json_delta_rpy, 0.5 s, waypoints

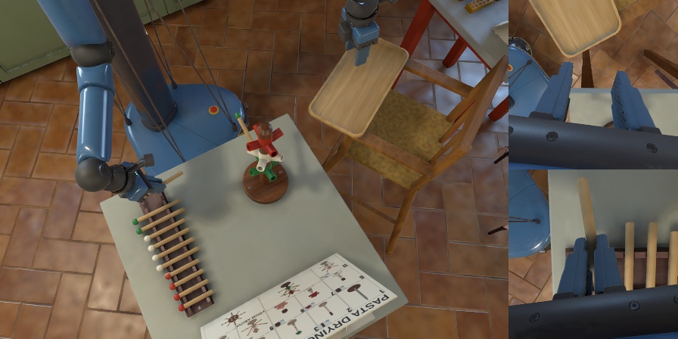R 333 -392 865, 24 38 -89, 92 -39 8, 10. L 642 117 1053, 11 7 -99, 76 -65 3, 44. Base. Camera 764 -556 1859, -21 31 -93, 86 50 -3

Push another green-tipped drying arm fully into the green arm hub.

{"right": {"position": {"x": 53.4, "y": 83.7, "z": 30.0}, "rotation": {"roll": -16.6, "pitch": -4.7, "yaw": 24.8}, "grip": 0.09}, "left": {"position": {"x": 0.1, "y": 0.0, "z": -0.1}}, "base": {"forward": 0.1, "left": 0.0, "turn_left": 0.0}}
